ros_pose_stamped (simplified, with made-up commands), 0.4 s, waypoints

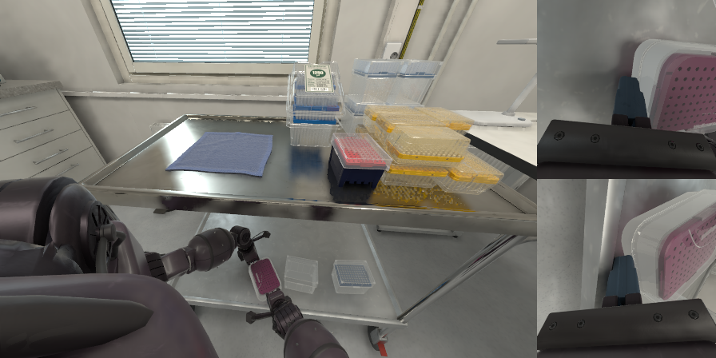R 543 268 319, 16 60 -78, 23 75 62, 0. L 583 429 323, 19 -31 -93, -35 -91 23, 0. Camera 358 67 1097, 51 62 -60, 77 -64 0
right_pose: {position: {x: 0.5425, y: 0.2684, z: 0.3189}, orientation: {x: 0.136, y: 0.934, z: 0.328, w: 0.041}}
right_gripper: {position: 0.0000}
left_pose: {position: {x: 0.5830, y: 0.4290, z: 0.3226}, orientation: {x: 0.969, y: -0.163, z: 0.122, w: 0.142}}
left_gripper: {position: 0.0000}

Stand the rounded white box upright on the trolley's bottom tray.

right_pose: {position: {x: 0.5377, y: 0.2482, z: 0.3479}, orientation: {x: 0.136, y: 0.934, z: 0.329, w: 0.041}}
left_pose: {position: {x: 0.5760, y: 0.4450, z: 0.3525}, orientation: {x: 0.968, y: -0.164, z: 0.119, w: 0.147}}
left_gripper: {position: 0.0004}
